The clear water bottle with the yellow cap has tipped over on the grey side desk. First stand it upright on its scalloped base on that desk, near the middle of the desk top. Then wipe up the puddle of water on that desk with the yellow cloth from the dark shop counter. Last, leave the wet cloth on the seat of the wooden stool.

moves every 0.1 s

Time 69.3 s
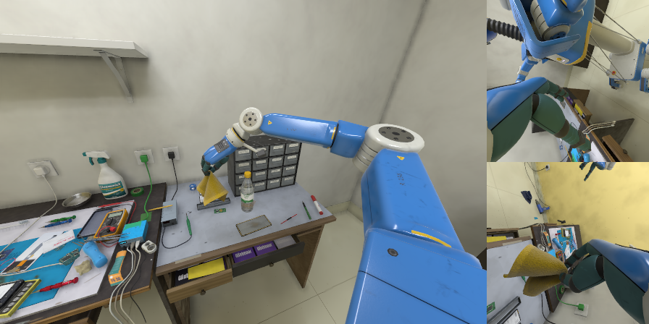C527 R469571369466585540421497439000t517543621i521560624m504541623e576536331 L388570228493587550401500486095t515508624i521398626m504399626e392569141 E468527

hold
hold
hold
hold
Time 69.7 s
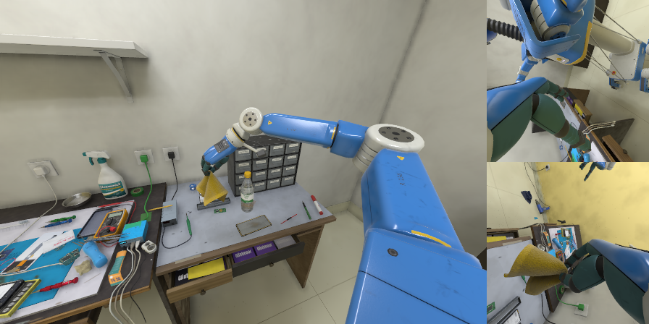C527 R469571369466585540421497439000t517543621i521560624m504541623e576536331 L388570228493587550401500486095t515508624i521398626m504399626e392569141 E468527

hold
hold
hold
hold
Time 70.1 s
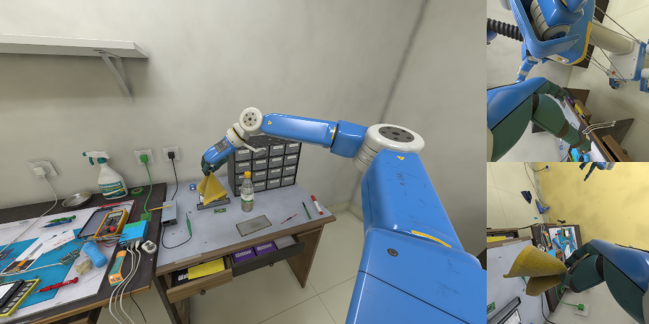C527 R469571369466585540421497439000t517543621i521560624m504541623e576536331 L388570228493587550401500486095t515508624i521398626m504399626e392569141 E468527

hold
hold
hold
hold
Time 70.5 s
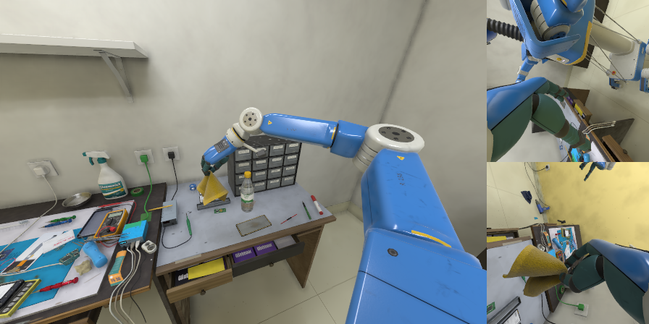C527 R469571369466585540421497439000t517543621i521560624m504541623e576536331 L388570228493587550401500486095t515508624i521398626m504399626e392569141 E468527

hold
hold
hold
hold
